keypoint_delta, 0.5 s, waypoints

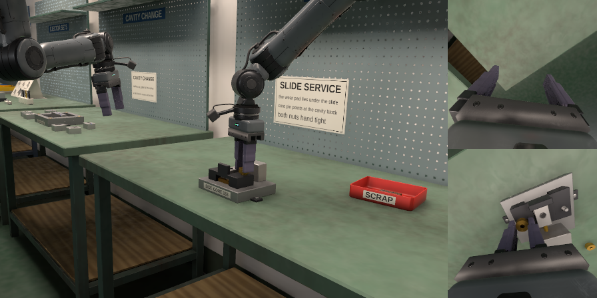R 58 257 1021, 0 100 0, -49 0 87, 26. L -360 157 1358, 15 98 8, -14 10 -99, 94. Base. Camera 336, 0 20 98, 100 -2 0

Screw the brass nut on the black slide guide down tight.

R500500500507500486493499513 L500500500 B501500500
